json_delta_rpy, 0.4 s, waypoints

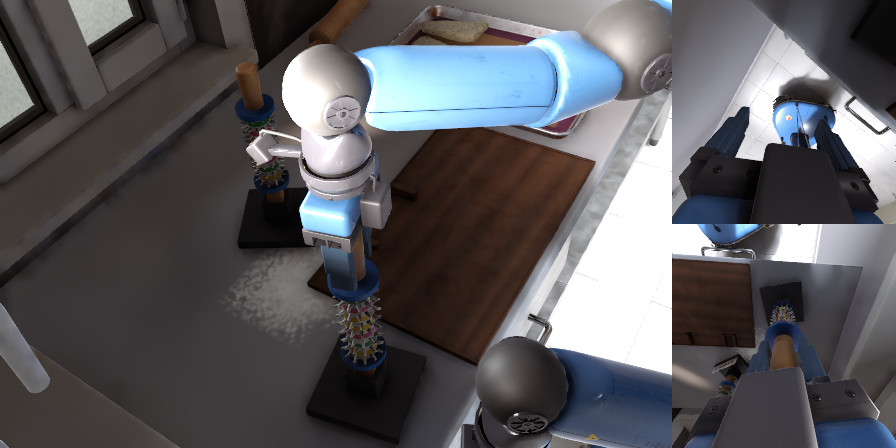R 656 102 269, 0 0 -100, 21 98 0, 39. L 488 257 82, 0 0 -100, 0 -100 0, 94. Base. Camera 550 561 818, 17 -67 -72, -98 -14 -10

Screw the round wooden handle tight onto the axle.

{"right": {"position": {"x": -0.8, "y": -0.1, "z": 0.0}, "rotation": {"roll": 0.0, "pitch": 0.1, "yaw": 28.0}}, "left": {"position": {"x": 0.0, "y": -0.1, "z": 0.0}}}
